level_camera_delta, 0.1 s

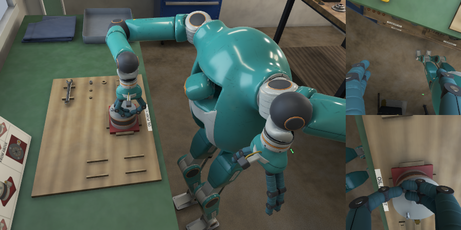R -111 733 747, 0 100 -1, -99 0 -15, 1, tips 0 -11 129, 12 6 130, -12 10 131. L 238 557 358, -1 100 -1, -43 0 90, 126, tips 0 75 145, 12 -74 147, -12 -74 147. Base. Camera 822, 5 69 72, 100 -7 0

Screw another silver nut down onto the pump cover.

R499501500500555500499t500505497i500498500m500491494 L500500500 B500500500
